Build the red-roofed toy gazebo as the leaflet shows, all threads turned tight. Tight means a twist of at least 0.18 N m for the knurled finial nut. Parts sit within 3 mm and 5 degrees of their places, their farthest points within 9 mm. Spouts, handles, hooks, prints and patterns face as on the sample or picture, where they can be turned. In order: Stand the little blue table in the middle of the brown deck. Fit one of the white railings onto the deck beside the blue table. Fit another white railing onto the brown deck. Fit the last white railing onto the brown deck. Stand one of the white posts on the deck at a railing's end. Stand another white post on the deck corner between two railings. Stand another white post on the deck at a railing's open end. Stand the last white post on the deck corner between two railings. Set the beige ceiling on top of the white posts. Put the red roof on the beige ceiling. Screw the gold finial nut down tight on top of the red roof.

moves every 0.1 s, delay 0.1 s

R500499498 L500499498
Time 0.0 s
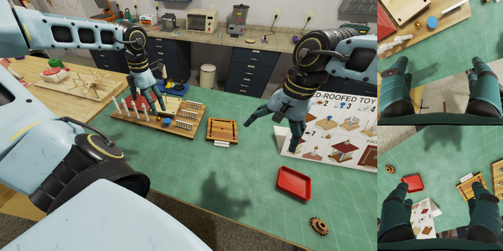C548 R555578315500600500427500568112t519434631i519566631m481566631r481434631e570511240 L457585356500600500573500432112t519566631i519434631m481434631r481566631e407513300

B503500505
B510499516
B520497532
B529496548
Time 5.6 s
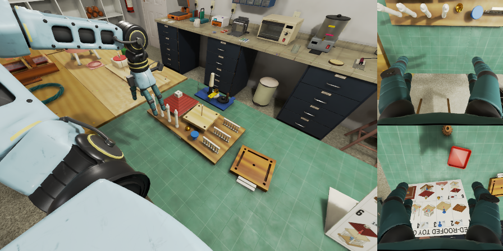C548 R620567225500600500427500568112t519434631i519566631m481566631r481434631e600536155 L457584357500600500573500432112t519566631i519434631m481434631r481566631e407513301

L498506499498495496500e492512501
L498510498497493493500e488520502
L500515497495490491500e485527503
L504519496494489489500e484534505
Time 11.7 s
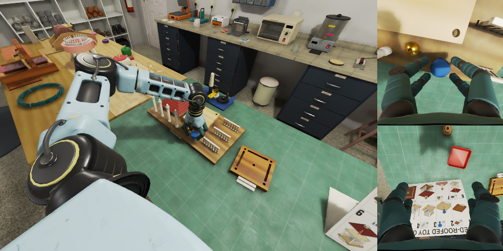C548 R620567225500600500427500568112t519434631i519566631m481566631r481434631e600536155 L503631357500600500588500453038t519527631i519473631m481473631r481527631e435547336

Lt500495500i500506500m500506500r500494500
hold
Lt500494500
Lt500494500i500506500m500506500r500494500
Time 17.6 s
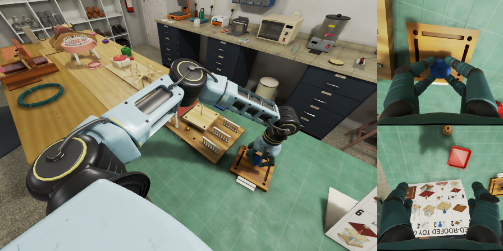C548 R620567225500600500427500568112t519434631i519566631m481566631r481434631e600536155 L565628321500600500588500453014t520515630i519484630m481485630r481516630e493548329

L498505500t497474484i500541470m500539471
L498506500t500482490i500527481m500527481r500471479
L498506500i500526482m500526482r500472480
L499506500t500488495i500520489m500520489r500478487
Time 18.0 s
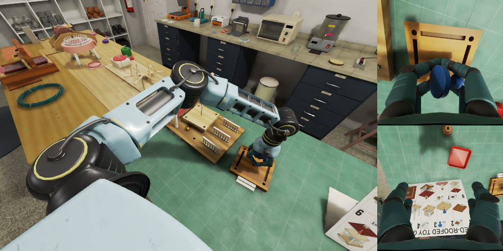C548 R620567225500600500427500568112t519434631i519566631m481566631r481434631e600536155 L565630321499600499588500453000t518506626i519496625m481496625r481505626e493549328

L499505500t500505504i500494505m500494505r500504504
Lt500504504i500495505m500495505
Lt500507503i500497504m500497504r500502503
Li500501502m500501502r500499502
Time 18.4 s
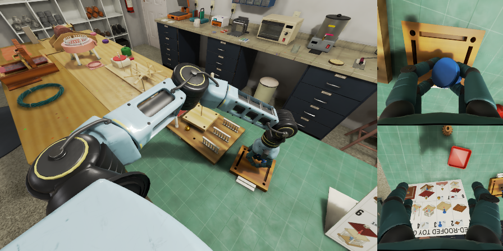C548 R620567225500600500427500568112t519434631i519566631m481566631r481434631e600536155 L565632321499600499588500453000t519509630i519493629m481493629r481508629e494550328

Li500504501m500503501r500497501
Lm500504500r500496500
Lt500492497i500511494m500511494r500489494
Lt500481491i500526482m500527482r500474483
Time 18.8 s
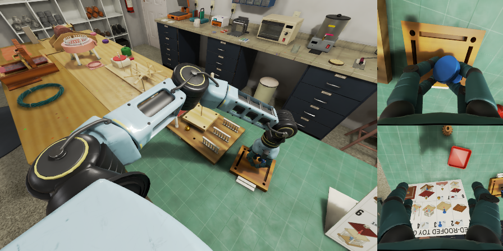C548 R620567225500600500427500568112t519434631i519566631m481566631r481434631e600536155 L565632321499600499588500453003t519514631i519494632m481493632r481507631e494550328

Lt500480490i500527480m500529480r500471480
Lt500487494i500518488m500521487r500479487
L498500500t500489496i500516491m500519489r500481489
Lt500492497i500512493m500516491r500484491
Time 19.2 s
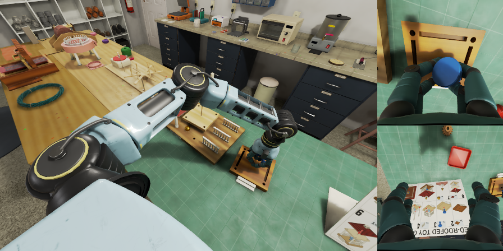C548 R620567225500600500427500568112t519434631i519566631m481566631r481434631e600536155 L565632321499600499588500453000t519509629i519499629m481495630r481505630e494550328

Lt500502500i500498499m500501497r500499497
Lt500513502i500481502m500484501r500515501
Lt500517502i500475502m500478501r500521501
hold
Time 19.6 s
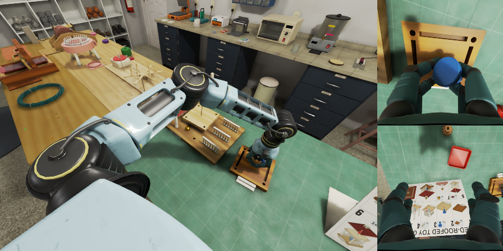C548 R620567225500600500427500568112t519434631i519566631m481566631r481434631e600536155 L565633321499600499588500453001t519513630i519495629m481492630r481508629e494550328

hold
Lm500495500
hold
L499496499
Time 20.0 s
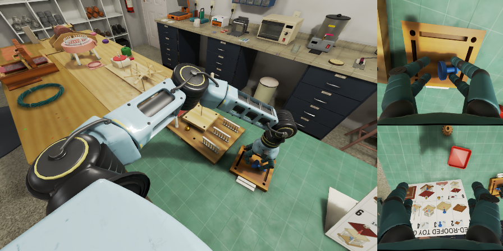C548 R620567225500600500427500568112t519434631i519566631m481566631r481434631e600536155 L565633321499600499588500453036t519526631i519474631m481473631r481526631e494550328

L499488499
L499483500
L498481500
L497485498t500494500i500505500m500505500r500495500
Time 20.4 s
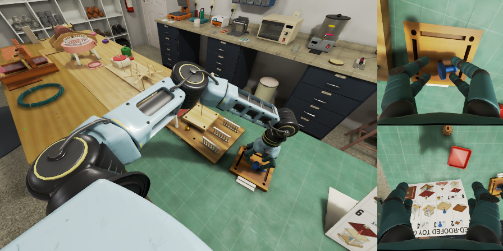C548 R620567225500600500427500568112t519434631i519566631m481566631r481434631e600536155 L565630321499600499588500453037t519527631i519473631m481473631r481527631e493549328

L494491493e497491501
L492496490501500499500t500494500i500505500m500505500r500495500
L491499488t500494500i500505500m500505500r500495500
L492500489t500494500i500505500m500505500r500495500
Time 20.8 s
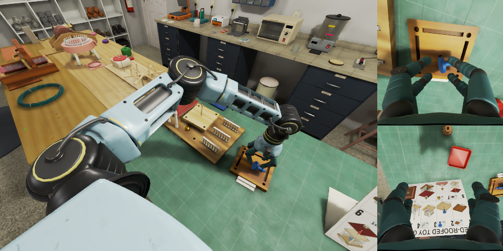C548 R620567225500600500427500568112t519434631i519566631m481566631r481434631e600537155 L564626320500600500588500453028t519521631i519477631m481477631r481523631e492546329

Lt500494500i500505500m500505500r500495500
L497501497t500494500i500505500m500505500r500495500
L499504500t500494500i500505500m500505500r500495500
L499507500t500494500i500505500m500505500r500495500
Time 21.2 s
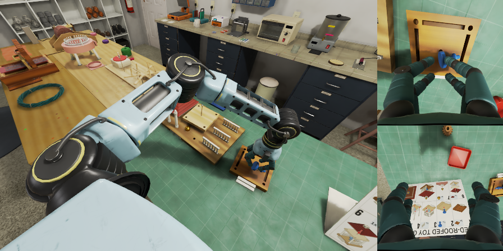C548 R620567225500600500427500568112t519434631i519566631m481566631r481434631e600537155 L562626317500600500588500453015t519514631i519483631m481482631r481517631e491545330

L499508500499500500500t500494500i500505500m500505500r500495500
L498508500t500494500i500505500m500505500r500495500
L497509500499500501500i500505500m500505500r500495500
L497509500499500501500i500505500m500505500r500495500
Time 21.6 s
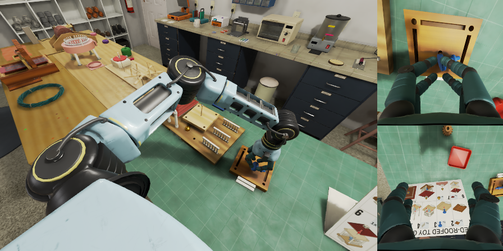C548 R620567225500600500427500568112t519434631i519566631m481566631r481434631e600537155 L563629317500600500588500453002t519506631i519488631m481488631r481512631e492546330

L498509500499500501500i500505500m500505500r500495500
L498507500499500501500i500506500m500505500r500496500
Lt500496498i500506497m500505498r500496498
Lt500493497i500509495m500508496r500493497
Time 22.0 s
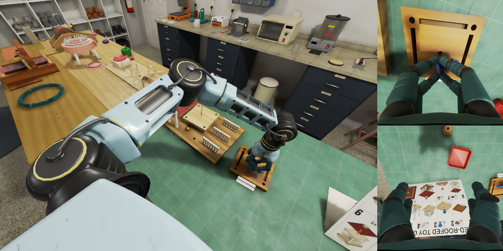C548 R620567225500600500427500568112t519434631i519566631m481566631r481434631e600537156 L563631317499600499588500453000t519505631i519491632m481492632r481507631e492548330

Li500510495m500508496
hold
hold
L497502501
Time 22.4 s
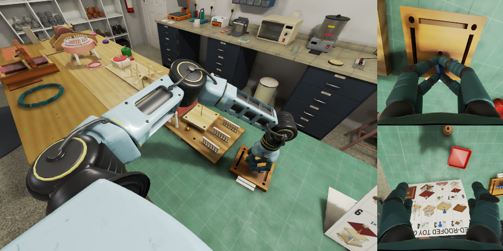C548 R620567225500600500427500568112t519434631i519566631m481566631r481434631e600537156 L563631317499600498588500453000t519504631i519492631m481493631r481506630e492548330

L497500501501500500500
L498497500
L498494500501500499500t499494498i500509496
L499490499501500499500t499503500i500501499m500499499r500502500
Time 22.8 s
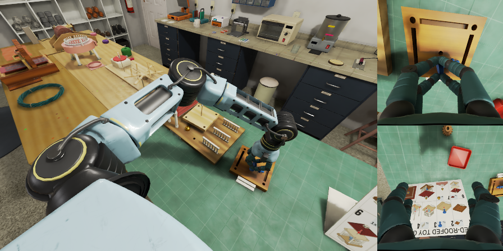C548 R620567225500600500427500568112t519434631i519566631m481566631r481434631e600536155 L562630317499600499588500453000t519503631i519492631m481494631r481506630e492547329

L499485499t499520501i500484500m500482501r500518501
L499481499t500530500i500474500m500472500r500528501
L498478499t500528500i500474500m500473501r500527501
L498478500
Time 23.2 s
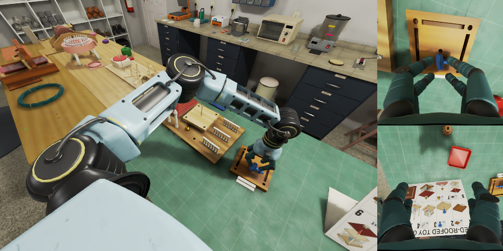C548 R620567225500600500427500568112t519434631i519566631m481566631r481434631e600537155 L563625317500600500588500453033t518525632i519476632m481476632r481524632e491545330

L498480500m500492499
L499487500
hold
hold
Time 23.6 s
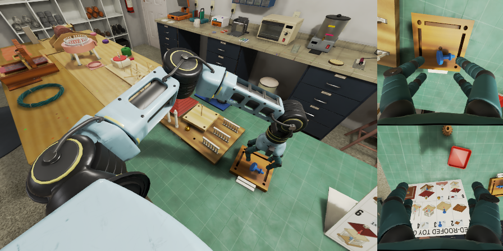C548 R620567225500600500427500568112t519434631i519566631m481566631r481434631e600537155 L563619317500600500588500453056t518536631i519464631m481464631r481536631e490542330

hold
L498499500500498498500
L498499500499495497500
L498499500497491495500
L498499500496489494500
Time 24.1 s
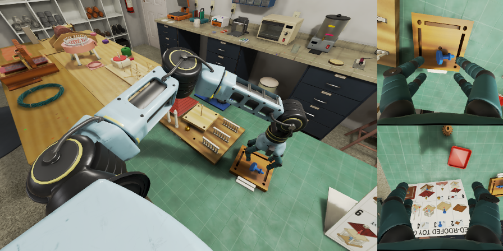C548 R620567225500600500427500568112t519434631i519566631m481566631r481434631e600537155 L562619317501600499589499455056t518536631i519464631m481464631r481536631e489542330

L498499500495487493500
L498499500494486493500
L498499500494486493500
L498499501493486493500
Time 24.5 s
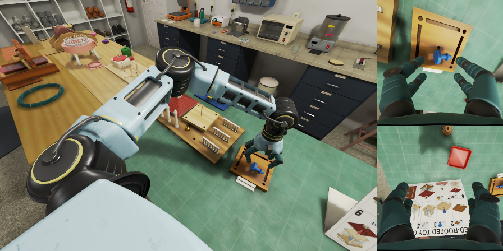C548 R620567225500600500427500568112t519434631i519566631m481566631r481434631e600537155 L563619316509599495594490469056t518536631i519464631m481464631r481536631e485542333

L498499500493486493500
L498499500493486493500
L498499500493487493500
L498499500492487494500e486503505
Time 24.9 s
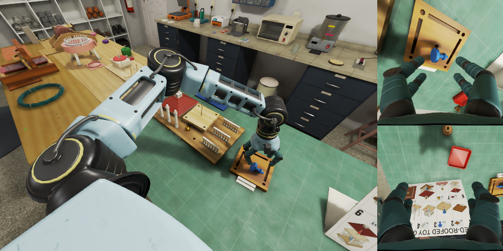C548 R620567225500600500427500568112t519434631i519566631m481566631r481434631e600537155 L563619316519598489597480486056t518536631i519464631m481464631r481536631e480543335

L498499500492487494500
L498500501491486494500
L498499500491487494500
L498499500491487495500
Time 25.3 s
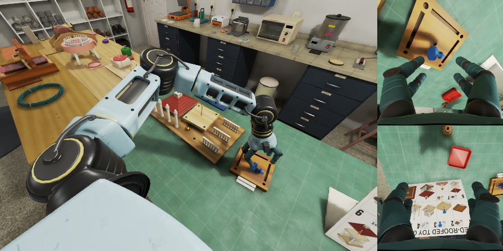C548 R620567225500600500427500568112t519434631i519566631m481566631r481434631e600537155 L563618316528595484596472504056t518536631i519464631m481464631r481536631e474544337

L498499500491487495500
L498500500490487495500
L498500500490487495500
L498500500490488495500
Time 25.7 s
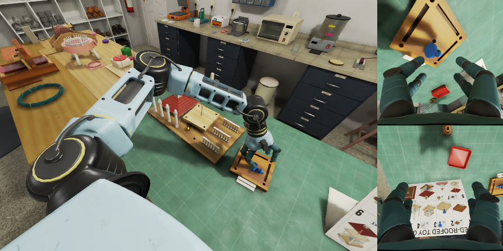C548 R620567225500600500427500568112t519434631i519566631m481566631r481434631e600537155 L563618316537591479592468522056t518536631i519464631m481464631r481536631e470546338

L498499500490488495500
L498499500489488495500
L498499500489488496500
L498499499488488496500
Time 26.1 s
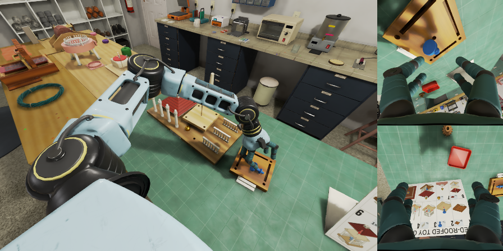C548 R620567225500600500427500568112t519434631i519566631m481566631r481434631e600537155 L563618316545585474586467539056t518536631i519464631m481464631r481536631e465549339

L498499500488488496500
L498500500488489496500
L499500500488489496500
L499499500488489496500
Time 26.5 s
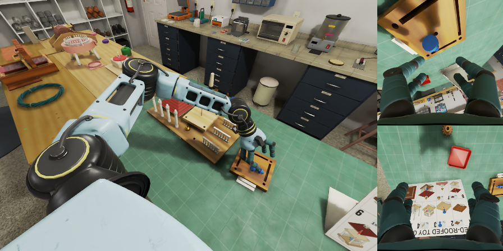C548 R620567225500600500427500568112t519434631i519566631m481566631r481434631e600537155 L563618316553579470577470555056t518536631i519464631m481464631r481536631e460551339

L499499499487490496500
L498499500487490497500
L498500499487490497500
L498500500487490497500
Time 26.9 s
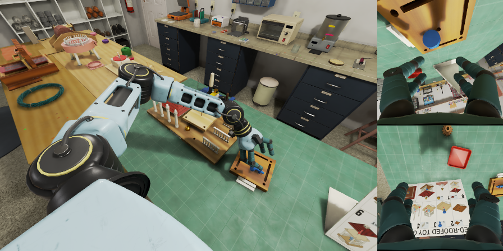C548 R620567225500600500427500568112t519434631i519566631m481566631r481434631e600537155 L563617316560572465568476569056t518536631i519464631m481464631r481536631e457555339

L499500499486491497500
L498500500486491497500
L498499500486491497500
L498500500487492498500
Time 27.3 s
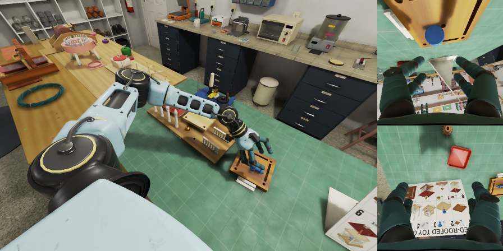C548 R620567225500600500427500568112t519434631i519566631m481566631r481434631e600537155 L563617316567564462559486579056t518536631i519464631m481464631r481536631e453559339

L499501499488493498500
L499503499489494498500
L499507499492496498500
L499511500
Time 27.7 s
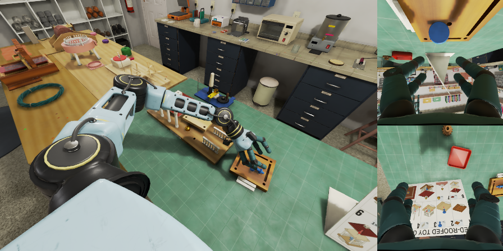C548 R620567225500600500427500568112t519434631i519566631m481566631r481434631e600537155 L563617316572556459552497586056t518536631i519464631m481464631r481536631e451562338

L499510500498499500500
hold
hold
hold
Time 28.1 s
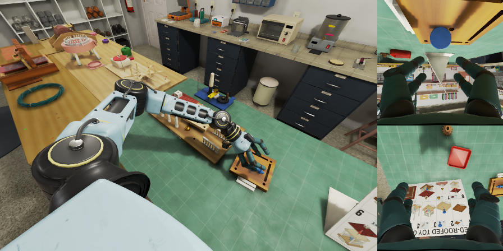C548 R620567225500600500427500568112t519434631i519566631m481566631r481434631e600536155 L563621316573554458550500587056t518536631i519464631m481464631r481536631e451565338

hold
L499507499
L500514499501500499500
L500519499
L500518499
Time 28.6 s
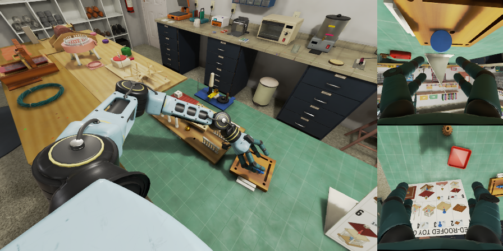C548 R620567225500600500427500568112t519434631i519566631m481566631r481434631e600537155 L563623316573554458550500587056t518536631i519464631m481464631r481536631e451567337

L499515499
L499512499
L499509500
L499508500
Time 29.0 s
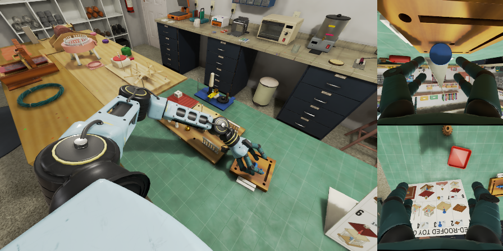C548 R620567225500600500427500568112t519434631i519566631m481566631r481434631e600537155 L563629316573554458550499587056t518536631i519464631m481464631r481536631e452570336

L499506500
hold
hold
Lt500495500i500505500m500505501r500495500
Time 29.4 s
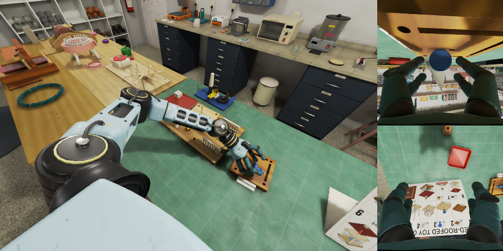C548 R620567225500600500427500568112t519434631i519566631m481566631r481434631e600537155 L563631316573554458550499587056t518536631i519464631m481464631r481536631e452572336

hold
Lt500495500i500505500m500505500r500495500
Lt500495500i500505500m500505500r500495500
Lt500495500i500505500m500506500r500494500
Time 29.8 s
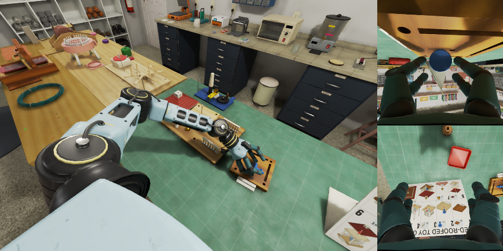C548 R620567225500600500427500568112t519434631i519566631m481566631r481434631e600537155 L564631316573554459550499587048t518532631i519468631m481468631r481532631e452572336

Lt500494500i500505500m500505500
Lt500494500i500505500m500505500r500494500
Lt500494500i500506500m500506500r500494500
Lt500499500i500501500r500494500
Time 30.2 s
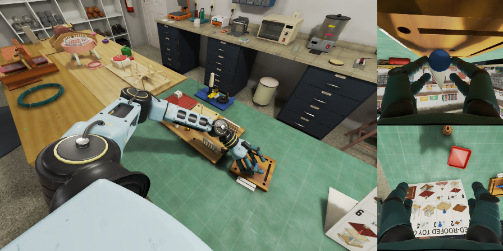C548 R620567225500600500427500568112t519434631i519566631m481566631r481434631e600537155 L564631316573554459550499587037t518526632i519472631m481474631r481527632e452571336

Lm500506500r500494500
Lm500506499r500494499
Lt500500499r500494499
Lm500505500r500494500
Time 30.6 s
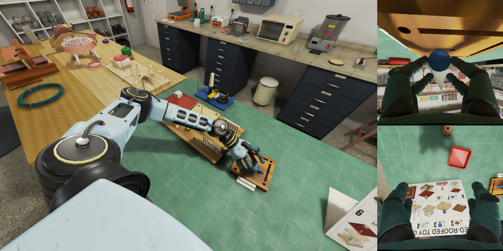C548 R620567225500600500427500568112t519434631i519566631m481566631r481434631e600537155 L563631316573554459550499587037t518525632i519472632m481480631r481520631e452572336

Lm500504500
Lm500504500r500496500
Lm500505500r500495500
Lr500495500
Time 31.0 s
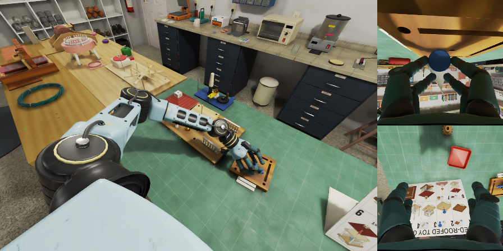C548 R620567225500600500427500568112t519434631i519566631m481566631r481434631e600537155 L563631316573554459550499587038t518526631i519472632m481485631r481514631e452572336

Lm500504500r500495500
Lm500504500r500495500
Lm500504500r500495500
Lm500504500r500495500
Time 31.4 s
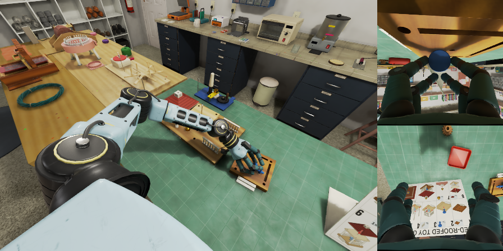C548 R620567225500600500427500568112t519434631i519566631m481566631r481434631e600537155 L563631316573554459550499587038t518526631i519472632m481490631r481509631e452572336

Lm500504500
Lt500498500i500504499m500502499r500497499
Lt500494498i500511497m500508496r500492495
Lt500490497i500517495m500513493r500486492
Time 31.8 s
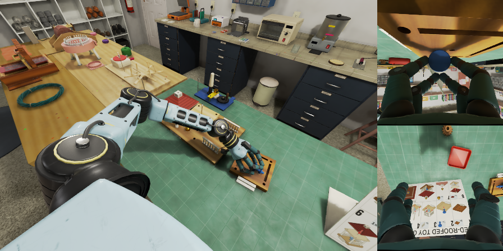C548 R620567225500600500427500568112t519434631i519566631m481566631r481434631e600537155 L563631316573554459550499587037t518526631i519473631m481492631r481506632e452572336

Lt500489497i500518495m500515492r500485491
Lr500485492
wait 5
L499489499
L499480499500500501500
L500476500503501504500e504475507
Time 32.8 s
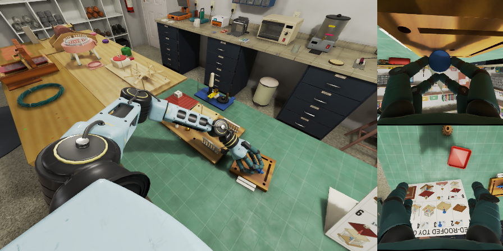C548 R620567225500600500427500568112t519434631i519566631m481566631r481434631e600537155 L563630316573554459550499587034t518524630i519474631m481493630r481504630e452571336

L500480500505501507500e511468508
L502487500508501510500e517467507
L502493500509501512500e521467505
L502497501510501513500e523469503
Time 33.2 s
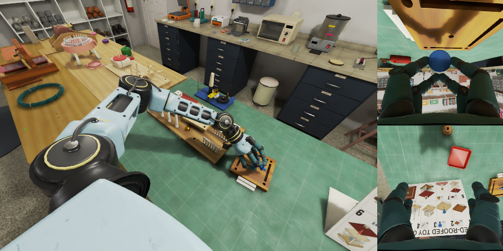C548 R620567225500600500427500568112t519434631i519566631m481566631r481434631e600536155 L564623316569561461550499586034t518524630i519474631m481493630r481504630e455561339

L502498501510501514500
L502498501510501514500
L503497500510501514500
L502498500510501514500
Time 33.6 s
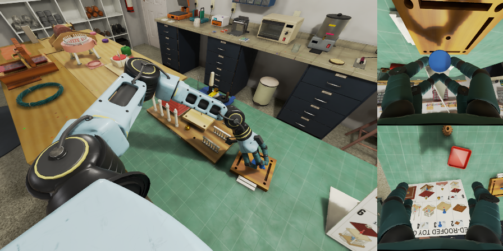C548 R620565225500600500427500568112t519434631i519566631m481566631r481434631e600536155 L565622316558575468552497586034t518524630i519474631m481493630r481504630e463550339

L502498500510501514500
L502498501510501514500
L503498501510501514500
L503498501510501514500
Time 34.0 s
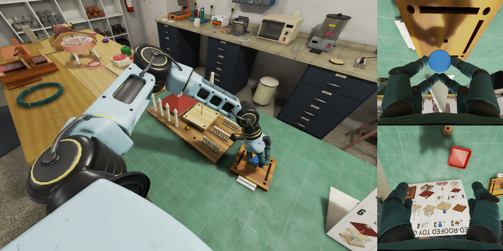C548 R620565225500600500427500568112t519434631i519566631m481566631r481434631e600536155 L565622317544587476553496584034t518524630i519474631m481493630r481504630e472542337

L503498500510502513500
L502498499510502513500
L502498500510502514500
L502499500510501514500
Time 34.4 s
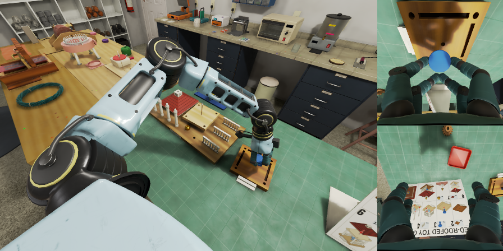C548 R620565225500600500427500568112t519434631i519566631m481566631r481434631e600536155 L566621317529595486556495583034t518524630i519474631m481493630r481504630e481537334

L502499500509501514500
L502499500509501514500
L502499500509501514500
L503499500509502514500
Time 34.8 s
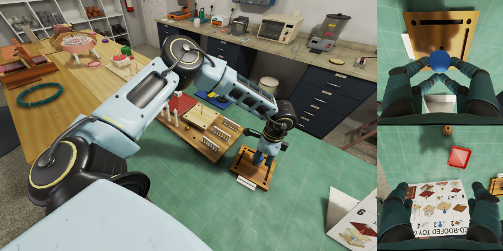C548 R620565225500600500427500568112t519434631i519566631m481566631r481434631e600536155 L567621318512599496558496582034t518524630i519474631m481493630r481504630e491535328

L503499500509502514500
L502499500509502513500
L502499500509501513500
L501501500508501512500
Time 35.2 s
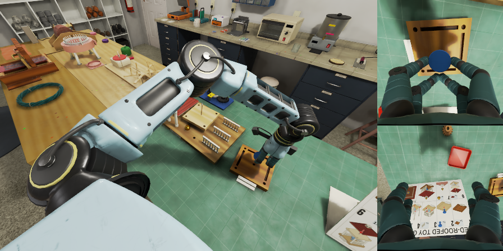C548 R620565225500600500427500568112t519434631i519566631m481566631r481434631e600536155 L568621318495600507560498580034t518524630i519474631m481493630r481504630e500536321

L501503500507501510500
L500507499505501507500
L500511499
L499510500
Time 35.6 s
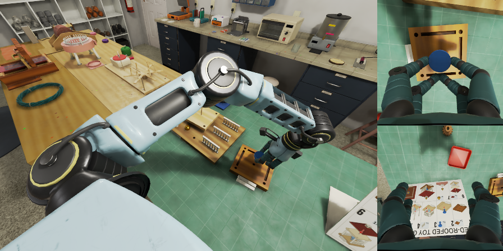C548 R620565225500600500427500568112t519434631i519566631m481566631r481434631e599536156 L569622318483597515561499579034t518524630i519474631m481493630r481504630e507539315

hold
hold
hold
hold
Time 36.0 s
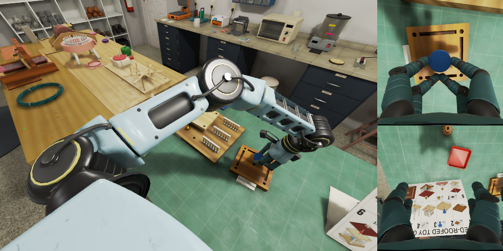C548 R620565225500600500427500568112t519434631i519566631m481566631r481434631e600536155 L569625318482597516561499579034t518524630i519474631m481493630r481504630e508541314

L498501500
L498503500501500501500
L498505500501500502500
L498506500
L498506499
